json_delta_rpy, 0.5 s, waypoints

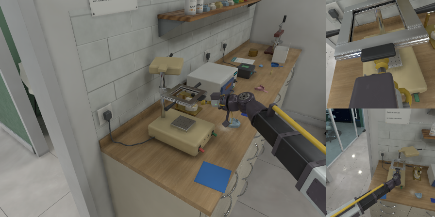R 501 688 240, 0 95 -31, 100 -1 0, 40. Camera -254 348 712, 69 50 -53, 59 -81 -1

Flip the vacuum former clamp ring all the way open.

{"arm": {"position": {"x": 2.2, "y": 14.0, "z": 50.0}, "rotation": {"roll": 0.1, "pitch": -0.2, "yaw": -0.3}}}
